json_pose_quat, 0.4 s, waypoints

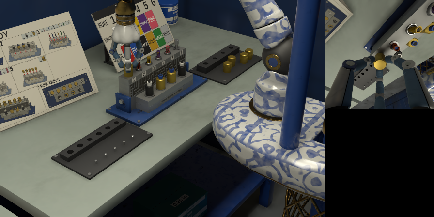R 523 142 167, 0 -1 -100, -97 -25 0, 28, tips 0 -21 147, 19 12 147, -20 11 147. Base. Camera -531 1280 938, 54 -67 -52, -78 -62 -1
{"arm": {"position": [0.523, 0.142, 0.167], "rotation": [0.003, 0.790, -0.614, 0.002], "gripper": 0.028, "thumb": [0.000, -0.021, 0.147], "index": [0.019, 0.012, 0.147], "middle": [-0.020, 0.011, 0.147]}, "base": [0.000, 0.000, 0.000]}

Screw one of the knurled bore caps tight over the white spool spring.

{"arm": {"position": [0.523, 0.143, 0.167], "rotation": [0.003, 0.791, -0.612, 0.001], "gripper": 0.009, "thumb": [0.000, -0.006, 0.140], "index": [0.000, 0.000, 0.137], "middle": [-0.002, 0.001, 0.138]}, "base": [0.000, -0.001, 0.000]}
